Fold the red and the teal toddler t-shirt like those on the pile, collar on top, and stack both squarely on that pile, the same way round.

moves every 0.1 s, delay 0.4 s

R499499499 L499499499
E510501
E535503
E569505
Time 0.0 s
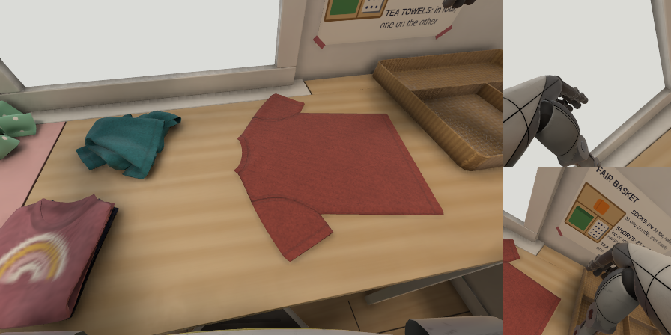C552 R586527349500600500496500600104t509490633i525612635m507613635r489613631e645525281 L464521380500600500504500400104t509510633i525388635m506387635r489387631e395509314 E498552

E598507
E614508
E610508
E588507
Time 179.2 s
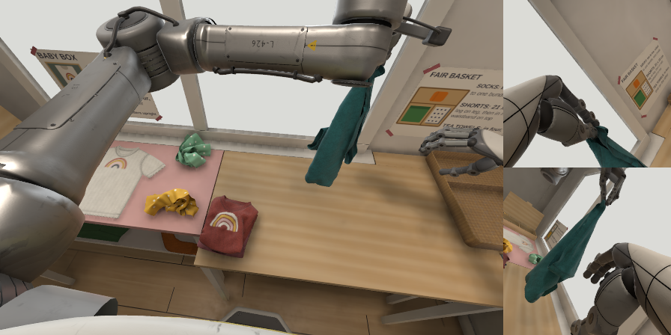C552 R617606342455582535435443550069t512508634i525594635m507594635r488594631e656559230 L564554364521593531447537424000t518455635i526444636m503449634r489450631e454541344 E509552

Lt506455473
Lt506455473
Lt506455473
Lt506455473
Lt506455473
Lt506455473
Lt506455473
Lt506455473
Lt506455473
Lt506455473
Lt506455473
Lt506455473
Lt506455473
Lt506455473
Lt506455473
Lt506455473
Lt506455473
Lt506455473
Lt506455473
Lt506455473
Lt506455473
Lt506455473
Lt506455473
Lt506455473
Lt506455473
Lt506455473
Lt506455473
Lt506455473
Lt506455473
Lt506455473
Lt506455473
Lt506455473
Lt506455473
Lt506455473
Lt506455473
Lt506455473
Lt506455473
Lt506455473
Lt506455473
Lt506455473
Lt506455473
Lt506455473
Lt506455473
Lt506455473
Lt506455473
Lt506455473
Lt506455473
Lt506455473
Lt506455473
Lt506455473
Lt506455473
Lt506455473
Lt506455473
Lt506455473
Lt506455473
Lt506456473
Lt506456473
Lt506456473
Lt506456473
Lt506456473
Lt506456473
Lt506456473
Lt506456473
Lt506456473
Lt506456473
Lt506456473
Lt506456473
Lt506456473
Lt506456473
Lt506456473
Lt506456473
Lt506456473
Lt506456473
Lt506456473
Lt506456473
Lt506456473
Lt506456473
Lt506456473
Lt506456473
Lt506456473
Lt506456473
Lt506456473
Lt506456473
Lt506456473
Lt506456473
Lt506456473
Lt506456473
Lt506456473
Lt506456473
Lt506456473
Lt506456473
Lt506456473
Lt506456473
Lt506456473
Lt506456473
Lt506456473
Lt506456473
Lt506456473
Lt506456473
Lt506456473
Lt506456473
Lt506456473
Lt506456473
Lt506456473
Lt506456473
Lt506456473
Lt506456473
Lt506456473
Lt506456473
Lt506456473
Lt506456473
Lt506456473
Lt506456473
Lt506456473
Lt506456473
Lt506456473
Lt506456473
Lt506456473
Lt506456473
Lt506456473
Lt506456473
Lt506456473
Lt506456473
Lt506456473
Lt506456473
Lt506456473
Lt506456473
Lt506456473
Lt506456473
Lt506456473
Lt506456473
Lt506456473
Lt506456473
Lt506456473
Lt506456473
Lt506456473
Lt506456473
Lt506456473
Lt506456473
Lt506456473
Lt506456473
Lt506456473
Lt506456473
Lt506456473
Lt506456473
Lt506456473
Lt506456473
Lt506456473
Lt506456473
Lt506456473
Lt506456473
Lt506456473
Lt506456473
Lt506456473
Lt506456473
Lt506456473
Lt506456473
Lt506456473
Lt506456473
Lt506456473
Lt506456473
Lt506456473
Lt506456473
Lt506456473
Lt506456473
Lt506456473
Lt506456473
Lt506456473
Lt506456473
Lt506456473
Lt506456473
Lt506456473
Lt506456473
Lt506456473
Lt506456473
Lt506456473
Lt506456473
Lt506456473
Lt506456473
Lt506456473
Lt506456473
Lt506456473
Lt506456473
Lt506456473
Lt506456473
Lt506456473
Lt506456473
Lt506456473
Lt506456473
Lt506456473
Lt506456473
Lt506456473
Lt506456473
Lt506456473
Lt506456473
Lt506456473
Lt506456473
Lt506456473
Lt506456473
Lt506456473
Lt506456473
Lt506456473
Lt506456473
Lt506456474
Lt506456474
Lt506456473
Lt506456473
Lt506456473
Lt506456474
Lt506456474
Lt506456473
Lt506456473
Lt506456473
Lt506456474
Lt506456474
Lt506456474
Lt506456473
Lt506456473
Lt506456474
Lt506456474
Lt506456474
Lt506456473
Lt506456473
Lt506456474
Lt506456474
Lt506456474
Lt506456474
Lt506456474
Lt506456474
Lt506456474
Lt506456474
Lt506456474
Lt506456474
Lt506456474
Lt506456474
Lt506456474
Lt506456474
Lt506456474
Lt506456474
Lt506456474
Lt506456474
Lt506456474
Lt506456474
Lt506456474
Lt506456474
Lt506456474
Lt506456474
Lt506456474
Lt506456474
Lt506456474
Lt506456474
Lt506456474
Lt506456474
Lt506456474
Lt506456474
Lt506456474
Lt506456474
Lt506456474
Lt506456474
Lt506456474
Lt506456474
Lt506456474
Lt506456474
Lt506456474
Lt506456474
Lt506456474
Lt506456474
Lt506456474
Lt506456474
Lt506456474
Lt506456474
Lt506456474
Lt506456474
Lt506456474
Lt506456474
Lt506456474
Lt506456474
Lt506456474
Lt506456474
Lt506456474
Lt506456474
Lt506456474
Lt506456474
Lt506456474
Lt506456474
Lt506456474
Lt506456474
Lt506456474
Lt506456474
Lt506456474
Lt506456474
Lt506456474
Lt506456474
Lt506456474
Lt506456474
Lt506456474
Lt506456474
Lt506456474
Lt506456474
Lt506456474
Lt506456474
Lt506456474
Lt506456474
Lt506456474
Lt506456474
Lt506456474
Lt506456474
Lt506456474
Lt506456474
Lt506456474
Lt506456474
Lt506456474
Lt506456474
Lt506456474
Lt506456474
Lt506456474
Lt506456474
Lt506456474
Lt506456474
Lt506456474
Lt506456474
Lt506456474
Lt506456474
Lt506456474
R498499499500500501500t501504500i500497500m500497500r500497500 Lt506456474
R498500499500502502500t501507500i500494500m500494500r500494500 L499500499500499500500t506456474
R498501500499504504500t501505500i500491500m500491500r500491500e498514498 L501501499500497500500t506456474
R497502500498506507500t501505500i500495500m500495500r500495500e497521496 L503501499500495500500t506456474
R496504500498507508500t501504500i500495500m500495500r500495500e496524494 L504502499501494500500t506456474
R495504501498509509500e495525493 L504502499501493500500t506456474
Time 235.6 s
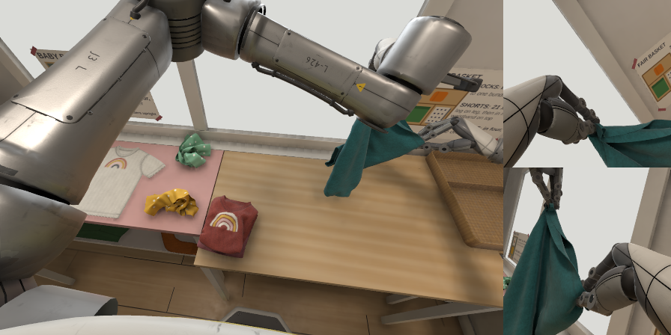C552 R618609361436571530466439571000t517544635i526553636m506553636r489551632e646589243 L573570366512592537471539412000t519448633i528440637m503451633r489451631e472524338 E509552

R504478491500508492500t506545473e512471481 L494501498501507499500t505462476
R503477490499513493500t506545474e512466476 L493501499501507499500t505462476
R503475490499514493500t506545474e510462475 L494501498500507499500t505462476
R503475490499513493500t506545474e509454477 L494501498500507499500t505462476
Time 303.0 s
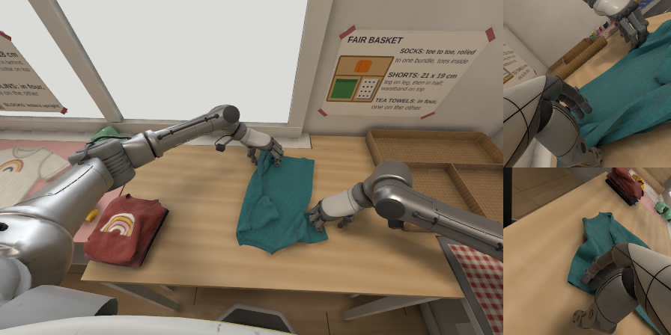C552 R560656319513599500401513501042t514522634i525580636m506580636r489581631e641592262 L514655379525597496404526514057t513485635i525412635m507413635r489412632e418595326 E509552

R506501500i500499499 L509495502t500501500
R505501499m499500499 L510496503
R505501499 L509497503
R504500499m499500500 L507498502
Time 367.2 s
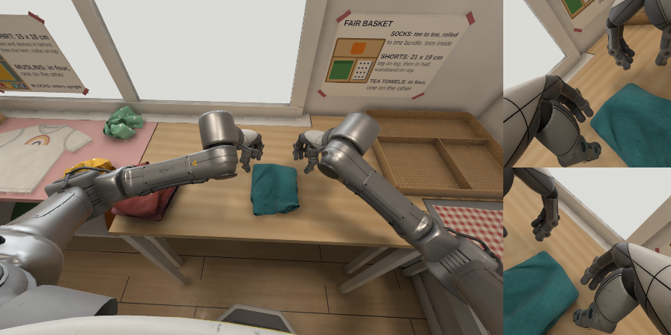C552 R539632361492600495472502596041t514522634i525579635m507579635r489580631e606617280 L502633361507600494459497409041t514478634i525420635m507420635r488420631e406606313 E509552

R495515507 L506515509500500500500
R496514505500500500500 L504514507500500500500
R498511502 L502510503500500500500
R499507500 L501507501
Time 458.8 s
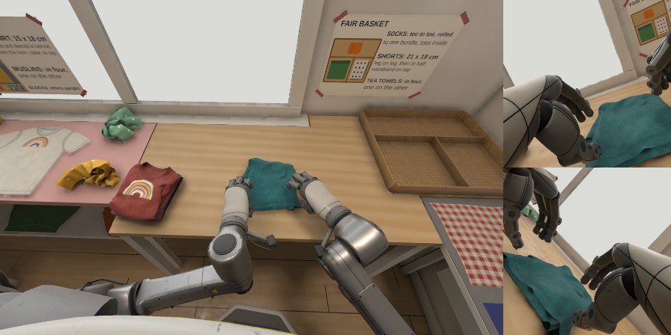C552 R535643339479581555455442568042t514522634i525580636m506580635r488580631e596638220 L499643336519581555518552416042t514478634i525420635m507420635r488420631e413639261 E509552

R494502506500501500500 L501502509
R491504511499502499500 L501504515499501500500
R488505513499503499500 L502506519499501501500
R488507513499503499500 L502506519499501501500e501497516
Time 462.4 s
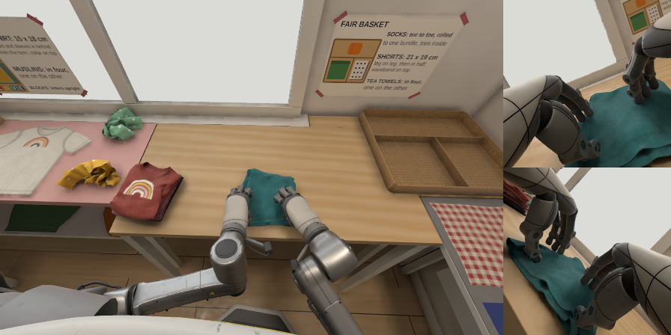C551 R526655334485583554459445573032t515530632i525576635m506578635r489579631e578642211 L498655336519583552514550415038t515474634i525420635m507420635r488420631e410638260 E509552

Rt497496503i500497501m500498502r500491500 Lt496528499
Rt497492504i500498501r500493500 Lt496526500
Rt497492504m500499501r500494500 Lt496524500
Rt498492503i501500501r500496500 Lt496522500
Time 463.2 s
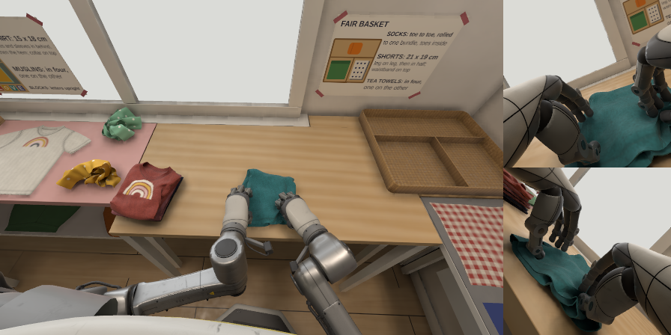C552 R525657333485583554459445573002t518545630i524561634m506565634r489563631e578642210 L498655336519583552514550414040t514476633i525420635m507420635r488420631e410638260 E509552

Rt498491503i500501501
R500499499t498490503r500499500 L500504498t497517502
R500497499 L500501498t498509503
R501493499m500499500r500499500 L499497498t499504503
R501489499 L499494498t499505502
R501487498 L500491498t499503501i500501500m500501500
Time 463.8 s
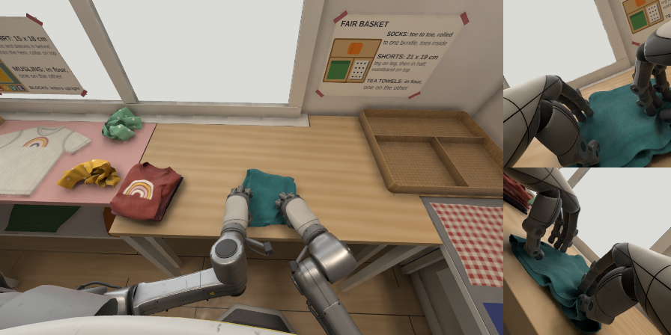C552 R525657333485583554459445573003t518544631i525562635m506564635r489559632e578642210 L498656336519584551514550414040t515476631i525420635m507420635r488420631e410638260 E509552

R500487498 L500489497t500500501i500499500m499500500
R501488497500501500500t500498501i500505500m500505500r500510500 L500488496t500498500i500499500
R503490495500502500500t499495500i500509500m500508500r500509499 L500489494501498500500i500499500
R506491492501503500500t499492500i500511500m500511500r500513500 L499490489501497500500e503502496
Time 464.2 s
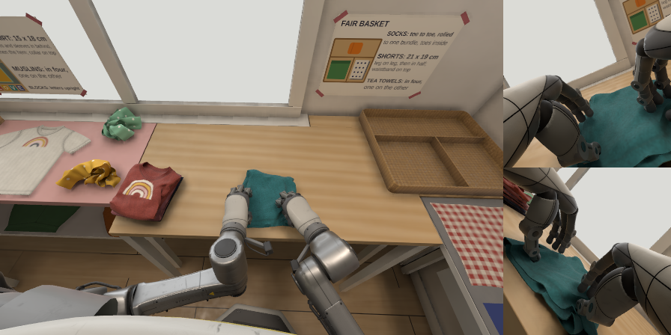C552 R526654333485583554459445573011t516536633i525563635m506564635r489558632e578642210 L498654336519584551514549414042t514478634i525420635m507420635r488420631e410638259 E509552

R509492489501504500500t498490500i500512500m500511500r500511500 L498491483501497500500i500501500m501500500
R512493486501505500500t499492500i500509500m500509500r500512500 L497492479501497500500
R513494484501505500500r500508500 L497494477501497500500
R512496486501504500500 L498495480
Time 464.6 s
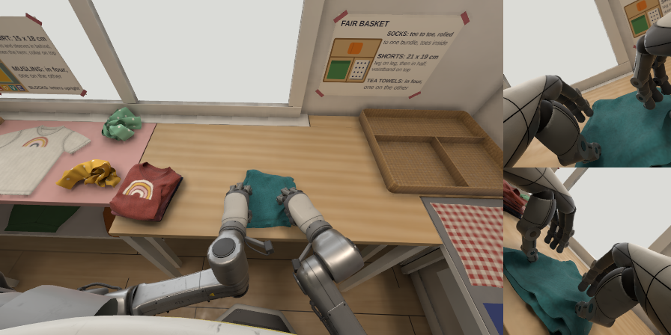C552 R526649332485583554460445574019t516533634i525567635m506568635r489565631e578642210 L498649334518583552515550415042t514478634i525420635m506420635r488420631e412639258 E509552

R509498490 L498497485500499500500
R505499495 L499499491500499500500e500501496
hold
R500500499
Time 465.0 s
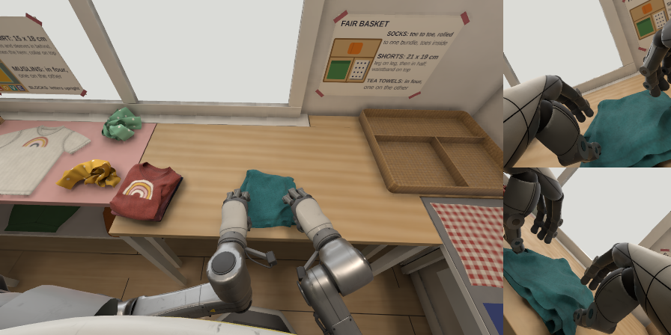C552 R531646326489582556466444576041t514523634i525579635m506580635r488579631e576641202 L497646326516583554519551416041t514478634i525421635m507420635r488420631e413640253 E509552

hold
hold
hold
R500502500501501500500t500502500i500498500m500498500r500498500 L500502500t500498500i500502500m500503500r500502500
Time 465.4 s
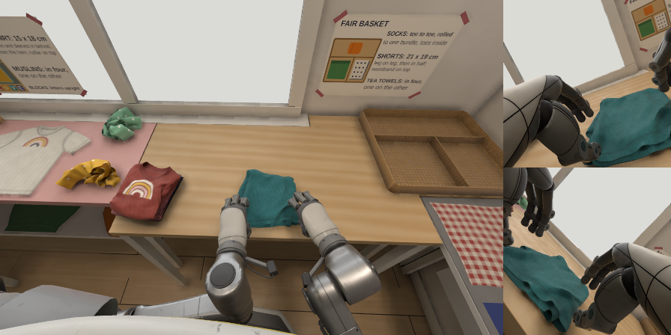C552 R534645324490582556467444576042t514522634i525580635m506580635r488580631e576640199 L496645322516583554520551416041t514478634i525421635m507420635r488420631e413640250 E509552

R499505501t500505500m500499500 L499505501501499500500t500493499i500504500m500502500
R499508501501501500500t501514498i500493499m500497500 L498508502t500499500i500501500r500501500
R500510501501501500500t500500501i500499500m500499500 L499510502501499499500t500495499i500503499m500502499r500501500
R500511501501502500500t499496500 L499511502502498499500t500502500i500499500m500501500
R500511502502502500500t499493501 L499511502
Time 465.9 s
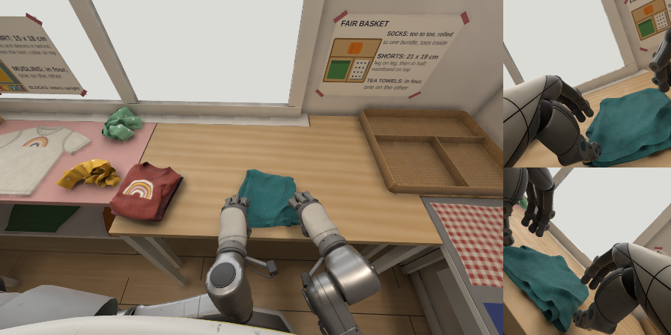C552 R534645324490582557467444576041t514522634i525580635m506580635r488580631e575640198 L497646322516583554520551416041t514478634i525421635m507421635r488420631e413640250 E509552

R499511501 L499510501501499500500
R499510499501501500500 L500510499501499500500
R500509499 L500510499e499499501
R500508499 L500509499e498499502
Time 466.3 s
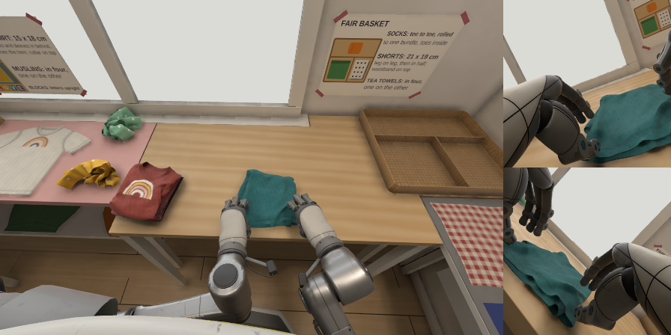C552 R534650325491581558469443576034t515527634i525576635m506578635r489578631e572640196 L496650324515581556522553418033t515473633i525424635m507423635r488422631e412640249 E509552

R500507499 L500507499e498499501
R500508499 L500507499
R500508500t499495501 L500507500t499505502
R500507501t499492501 L500507501t499508502
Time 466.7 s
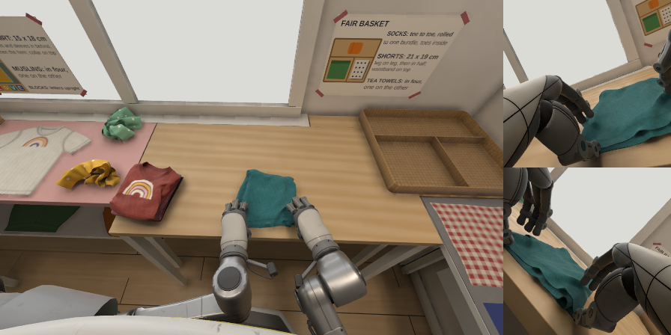C552 R534654326492580559470441575037t514524634i525577635m506578635r489578631e568640195 L496654324514581558523554419037t514475634i525423635m507423635r488422631e412640249 E509552

R499506502500500500500t498489501 Lt498511503
R499506502t498487502 Lt497514503
Rt497485502 Lt497516503
Rt497484503 Lt497518503
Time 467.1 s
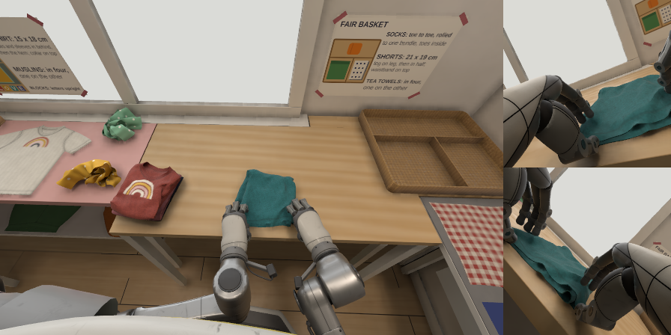C551 R534656326492580560470441575030t516531633i525577635m506578635r489578631e568640195 L496657324514580558523554419029t516468632i525423635m507423635r488422631e412640250 E509552

R499506502499500500500t497482503 Lt497520502
R499506503497500500500t497481503 L500505503498500501500t496521502
R499506503495500501500t496480502 L500505503495500501500t496523502
R500507503493500501500t496479502 L500505503494500502500t496524502
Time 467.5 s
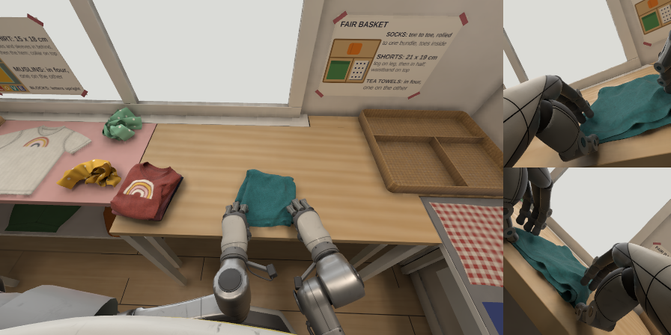C551 R534656326493580560470441575030t516531632i525577635m506578635r489578631e567640195 L496657324515581557523554419028t516467633i525423635m507423635r488422631e412640250 E509552

R500507503493500500500t496478502 L500505502494500502500t496525502
R499507503493500500500t496476502 L500505502493500502500t496526502
R500507502494500500500t496476502 L500505502494500502500t495527502
R500508501496500501500t496475502 Lt495528501
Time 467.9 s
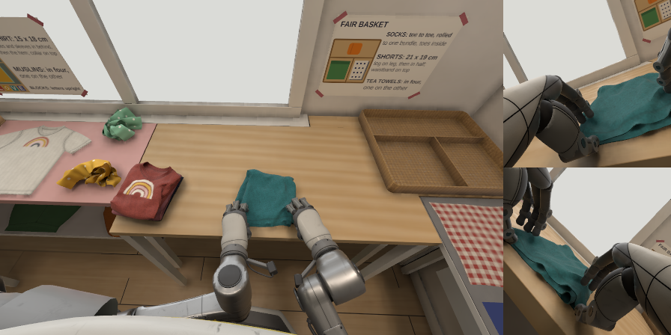C551 R534656326492582556470444577031t515530633i525577635m506578635r489578631e569640197 L496657325514583554523550417030t516469633i525423635m507423635r488422631e412640250 E509552

R500508500t496474501 L499506499498500501500t495529501
R500508499499500500500t496473501 Lt495529501
Rt495472501 Lt495530501
Lt495530500
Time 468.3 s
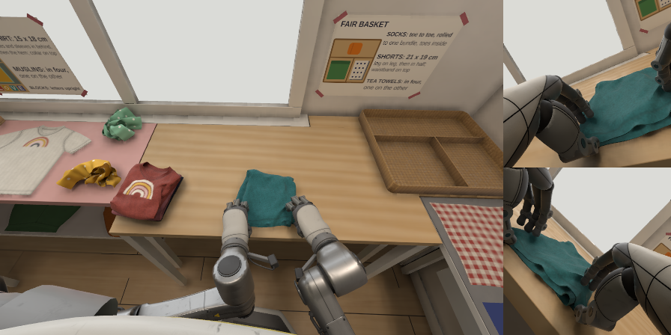C551 R534656327492587549470451582033t515529633i525577635m506578635r489578631e572641201 L496656325513587547522544413032t515470633i525423635m507423635r488422631e415641250 E509552

Rt498489502i500498500m500498500r500497500 Lt498510501i500503500m500503500r500502500
R500508500t500498501i500496500m500496500r500495500 L500508500t500501501i500505500m500505500r500504500
Rt500499501i500496500r500495500 Lt500501501i500505500m500505500r500504500
Rt500499501i500496500m500496500r500495500 Lt500501501i500505500m500505500r500504500
Rt500499501i500496500m500496500r500495500 Lt500501501i500505500m500505500r500504500
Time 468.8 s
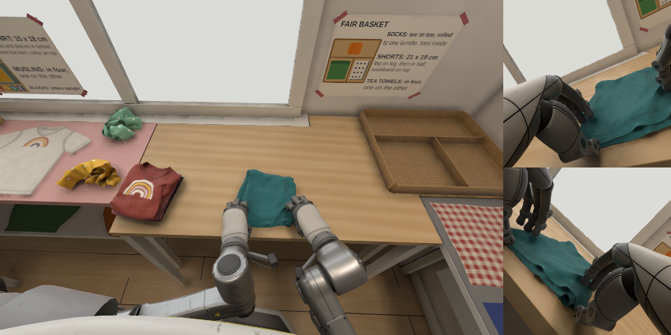C551 R534656327492587548470452582033t515528633i525577635m506578635r489578631e572641202 L496656325513588546522543412034t515473634i525423635m507423635r488422631e415641250 E509552

Rt500499501i500496500m500496500r500495500 Lt500501501i500505500m500505500r500504500
Ri500495500m500496500r500495500 Li500505500m500505500r500504500
Rt500498501i500495500m500496500r500495500 Lt500502502i500505500m500505500r500504500
Ri500495500m500496500r500495500 Lt500502502i500505500m500505500r500504500
